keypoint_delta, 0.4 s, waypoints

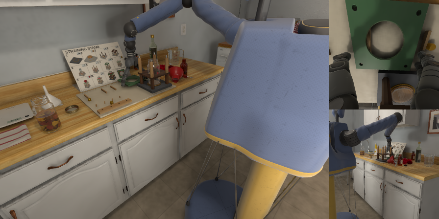R -236 476 1215, 1 100 1, 74 -1 67, 152, tips 0 -100 172, 15 98 174, -15 98 174. Base. Camera 1426, -1 52 86, 100 2 0

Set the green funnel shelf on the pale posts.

R500503500t500506503i500495503m500495503 B500500500
